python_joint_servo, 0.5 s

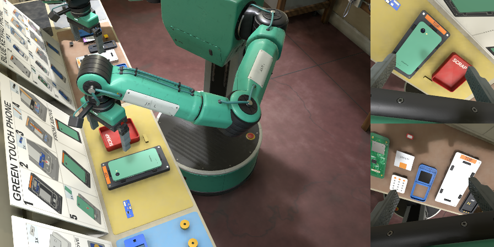R joints 83 53 -56 126 -76 115 -106, 436 -245 946, 0 0 -100, 0 -100 0, 110. L joints 88 20 -62 73 80 -116 51, 686 120 959, 0 0 -100, 0 -100 0, 110. Torso joints 455. Base. Camera 1032 636 1680, -52 -40 -75, -61 79 1
right.servo_j([1.447, 0.928, -0.978, 2.193, -1.334, 2.010, -1.846])
right.gripper.move(0.110)
left.servo_j([1.544, 0.340, -1.085, 1.270, 1.389, -2.016, 0.883])
left.gripper.move(0.110)
torso.move(0.455)
base.move(0.000, 0.000, 0.000)

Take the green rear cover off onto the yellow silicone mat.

right.servo_j([1.464, 0.927, -0.987, 2.185, -1.324, 2.010, -1.848])
left.servo_j([1.576, 0.466, -1.246, 1.394, 1.510, -1.896, 0.662])
left.gripper.move(0.079)
torso.move(0.450)
